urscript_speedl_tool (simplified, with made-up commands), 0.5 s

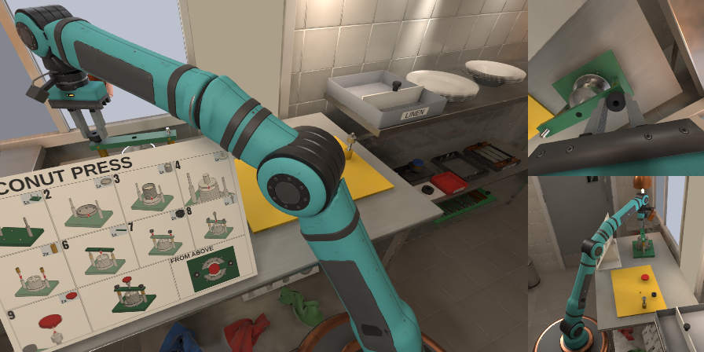R -410 352 580, 0 100 0, -100 0 1, 31. Base. Camera 533, 1 64 77, 100 -1 0

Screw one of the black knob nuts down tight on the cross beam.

speedl(in_tool([-0.001, 0.000, 0.000, 0.01, 0.00, 2.06]), a=5)
rq_move(197)
set_base([0.000, 0.000, 0.000])
